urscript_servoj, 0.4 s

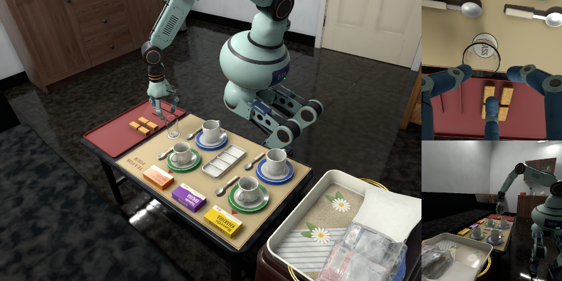R joints 105 57 90 23 39 -9, -173 -541 553, 0 -1 -100, -40 -92 1, 47, tips 0 -35 146, 26 15 146, -26 15 146. Torso joints 23. Base. Camera 741 -1175 1240, -57 55 -62, 74 67 -8
servoj([1.8249, 0.9979, 1.5621, 0.3931, 0.6761, -0.1579])
rq_move(171)
set_thumb([0.000, -0.035, 0.146])
set_index([0.026, 0.015, 0.146])
set_middle([-0.026, 0.015, 0.146])
set_torso([0.023])
set_base([0.000, 0.000, 0.0000])

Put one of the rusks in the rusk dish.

servoj([1.9552, 1.1846, 1.3431, 0.3394, 0.7269, -0.6264])
rq_move(176)
set_thumb([0.000, -0.032, 0.146])
set_index([0.027, 0.016, 0.146])
set_middle([-0.028, 0.016, 0.146])
set_base([0.000, 0.000, -0.0001])
